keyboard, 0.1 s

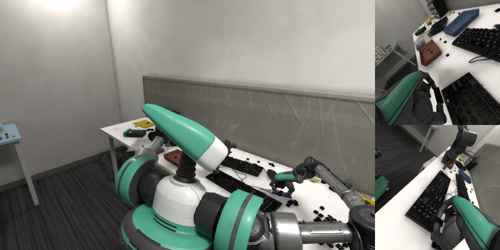R 427 612 756, 0 100 1, -67 -1 74, 4, tips 17 33 106, 19 59 108, 7 44 64, -10 42 58, -22 41 52. L 134 637 996, 0 100 0, 67 0 -74, 21, tips 16 -21 107, 17 -71 107, 6 -44 64, -10 -42 57, -22 -42 52. Base. Camera 702, 0 33 95, 100 1 0

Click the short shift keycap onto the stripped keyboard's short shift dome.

R> x3 L> d1 f11 w4 l1 x15 thumb 1 0 -1
